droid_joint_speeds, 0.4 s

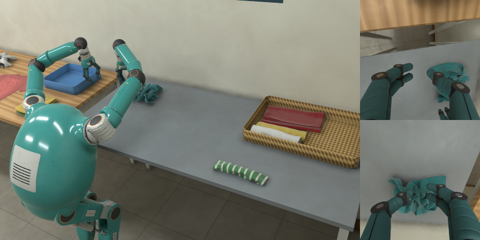R joints 136 33 -72 60 99 -102 -42, 591 12 159, 5 1 -100, -18 98 0, 27, tips 0 -22 146, 12 21 147, -12 21 147. L joints 128 75 -64 102 -77 104 49, 521 211 182, 14 0 -99, 98 -17 14, 27, tips 0 23 145, 12 -22 146, -12 -22 147. Torso joints 331. Base. Camera -832 -1322 1153, 68 47 -56, 51 -85 -10

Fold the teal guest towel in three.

[-0.02, -0.09, -0.01, -0.09, -0.03, 0.03, -0.01, 0.79, 0.000, 0.000, 0.000, 0.000, 0.000, 0.000, 0.000, 0.000, 0.000, 0.00, 0.00, 0.00, 0.00, 0.00, 0.00, 0.00, 0.78, 0.000, 0.000, 0.000, 0.000, 0.000, 0.000, 0.000, 0.000, 0.000, 0.000, 0.000, 0.000, 0.000]
